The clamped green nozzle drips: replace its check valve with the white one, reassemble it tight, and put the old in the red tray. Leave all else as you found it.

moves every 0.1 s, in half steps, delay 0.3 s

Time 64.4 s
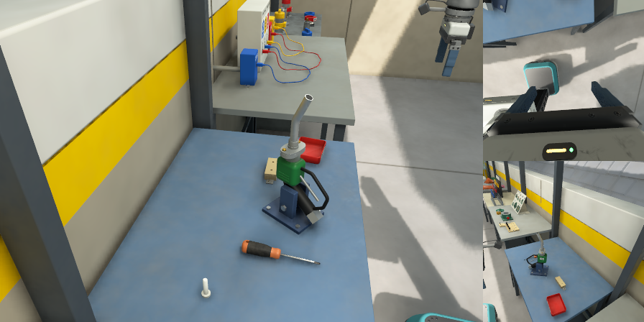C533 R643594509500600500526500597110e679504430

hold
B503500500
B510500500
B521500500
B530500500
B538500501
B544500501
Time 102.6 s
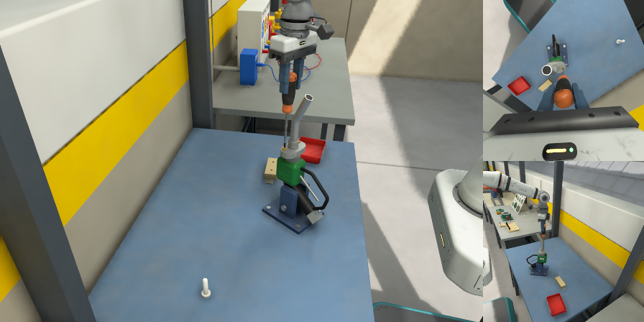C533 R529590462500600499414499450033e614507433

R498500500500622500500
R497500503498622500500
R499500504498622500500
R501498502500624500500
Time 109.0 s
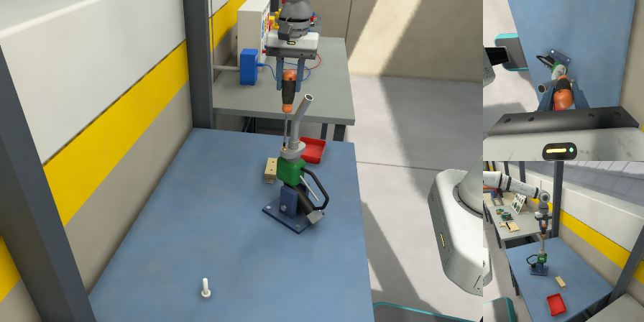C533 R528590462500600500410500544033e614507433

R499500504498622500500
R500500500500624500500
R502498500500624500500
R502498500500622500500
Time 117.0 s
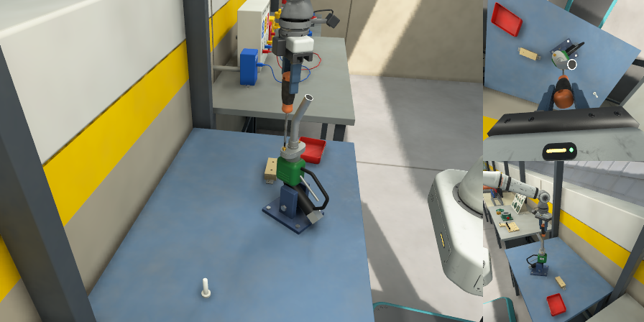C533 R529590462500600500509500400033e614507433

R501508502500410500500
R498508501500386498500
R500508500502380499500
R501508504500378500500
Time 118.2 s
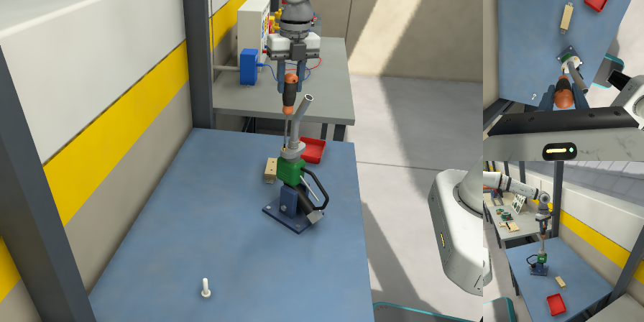C533 R529591462499600500592501539033e614507433

R500506502500380500500
R498506501500380500500
R499506498502380500500
R499506498502380500500
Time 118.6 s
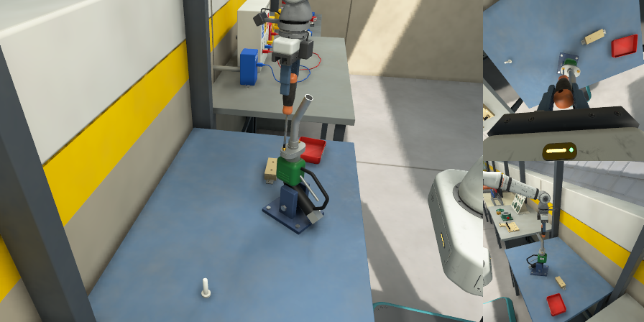C533 R528591462500600499532501595033e613508433

R501506496502378500500
R500506500500378500500
R500506500500380500500
R500506498502380500500
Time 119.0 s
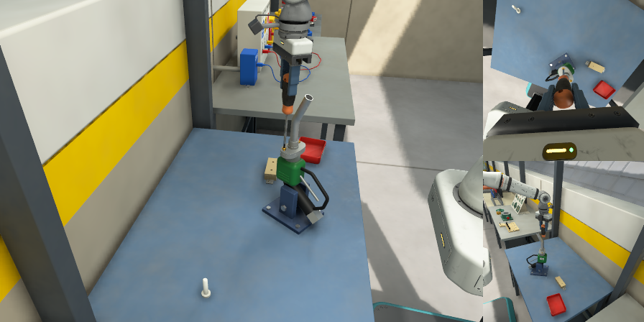C533 R528591462500600500449500586033e613508433

R500506498502380500500
R503506497502380500500
R498506500500386498500
R502506500500426500500
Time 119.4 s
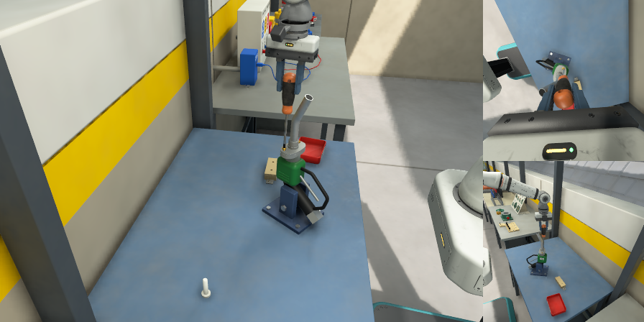C533 R528591462500600500402500519033e613508433

R500506500500470500500
hold
hold
R500500500
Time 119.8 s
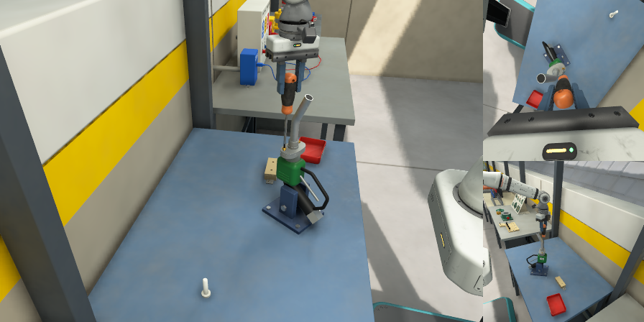C533 R529591461500600500406499467033e614507433

R498494500500498498500
R498488500
R500484500500504500500
R497488503500522500500
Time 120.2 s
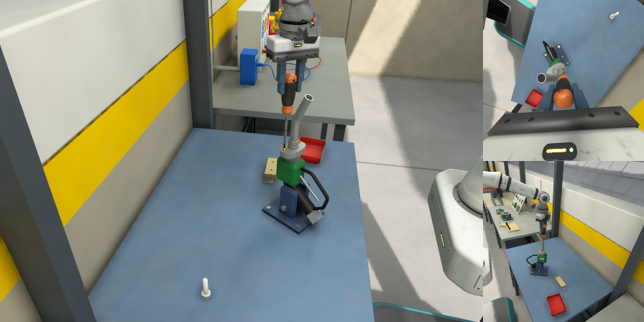C533 R529591461500600500406500466033e614508433

R494492507500542500500
R491496512500568500500
R490496518500590500500
R489496520500606500500
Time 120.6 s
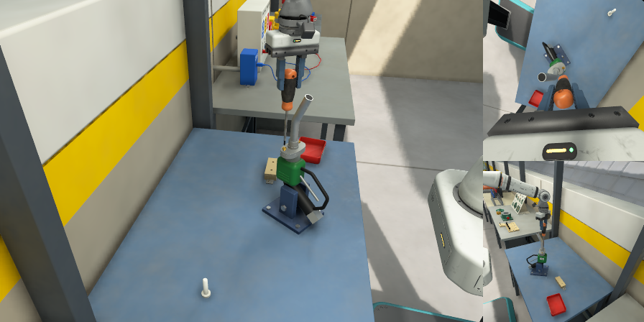C533 R528589462501600500402501480033e613508433

R487496522500612500500
R489496522500614500500
R490494524500614500500
R493494523500614500500
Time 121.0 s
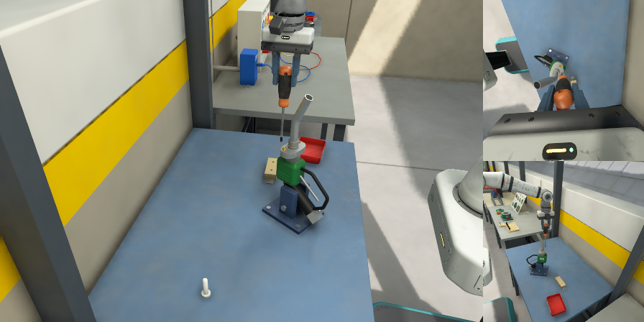C533 R525588466501600500413501549033e610509435

R496494518502614500500
R505496515502614500500
R510494519500614500500
R518494519500616502500
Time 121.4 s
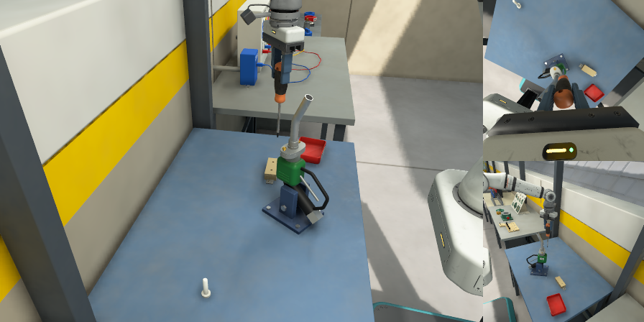C533 R524587470501600500477500597033e608510437

R516494518500616500500
R519492517500614500500
R519492517500614500500
R520494513500614500500
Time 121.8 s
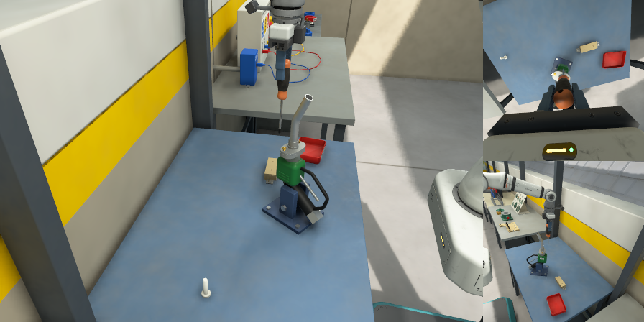C533 R527586474500600500556500583033e610509437

R521496507500614500500
R521498499502614500500
R522498493502614500500
R523498489500614500500
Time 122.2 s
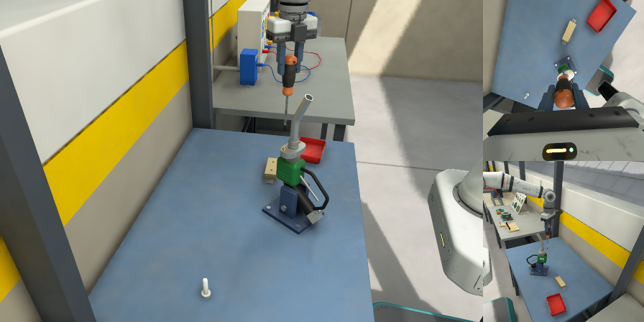C533 R530585477501600500599499516033e613509438

R521498489500614500500
R521498490500616500500
R521498489500614500500
R521500489500610500500
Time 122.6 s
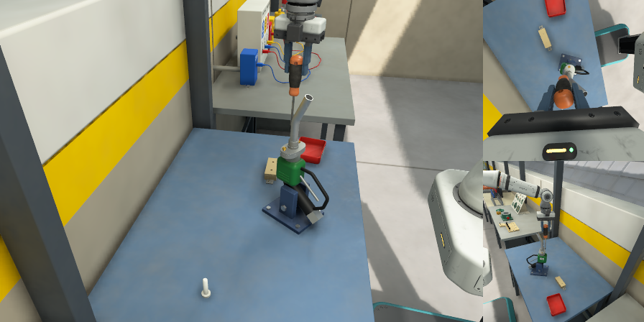C533 R535585475501600500579499439033e617507436

R519500488502600500500
R515500489502578500500
R510498494500554500500
R505498497500528500500
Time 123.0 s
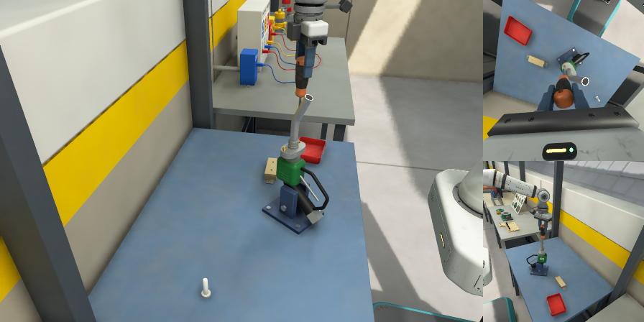C533 R539585473501600500513500401033e621505434

hold
hold
hold
hold
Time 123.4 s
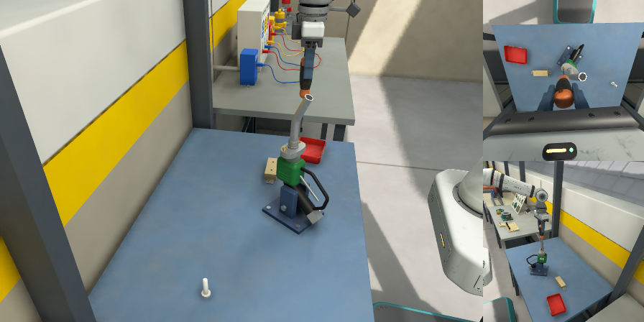C533 R540585472501600500488500401033e622505433

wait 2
R498506501
R491520502
R489528502
R494530501
R500524500
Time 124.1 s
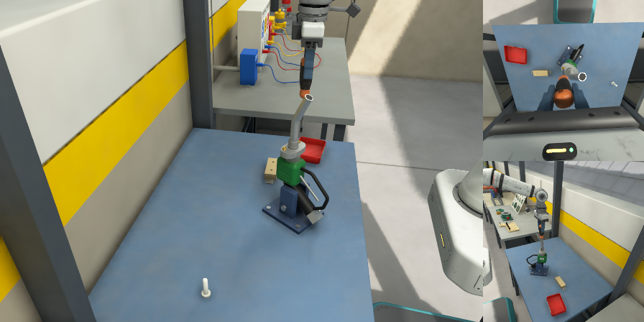C533 R540586472501600500488500401033e621505433

R502520500
R500514500
R498510500
R502510500500492502500
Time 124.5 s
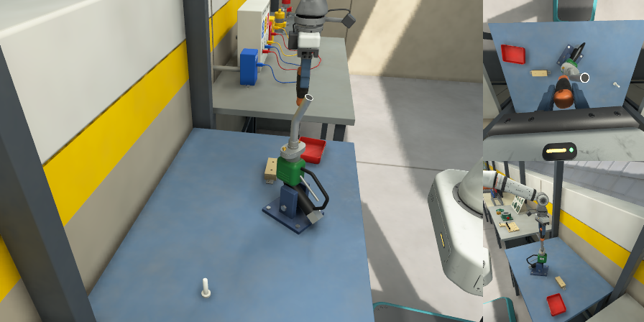C533 R539591472501600500488501401033e619506434

R501508502498478501500
R498506501498454500500
R496506499500428498500
R498506500500410500500
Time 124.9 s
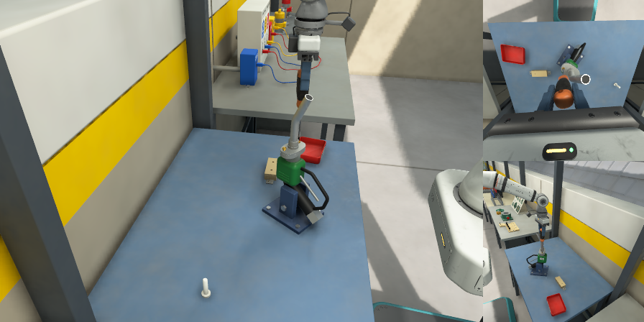C533 R539592472500600500492500400033e619506434

R502506500500404502500
R501504502498402501500
R500502500500402500500
R498504500500404500500
